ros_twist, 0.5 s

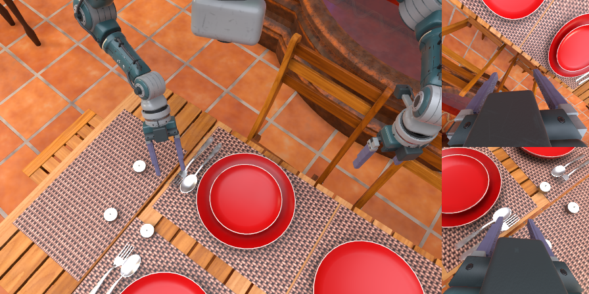R 306 -179 787, 61 8 -79, 13 -99 0, 54. L 397 295 941, 0 0 -100, 0 -100 0, 80. Camera 654 -75 1636, -42 4 -91, 10 100 0

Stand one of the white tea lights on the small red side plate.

right_twist: {linear: {x: -0.064, y: -0.139, z: -0.001}, angular: {x: 0.01, y: 0.00, z: -0.22}}
right_gripper: {position: 0.054}
left_twist: {linear: {x: 0.000, y: 0.000, z: 0.000}, angular: {x: 0.00, y: 0.00, z: 0.00}}
left_gripper: {position: 0.080}
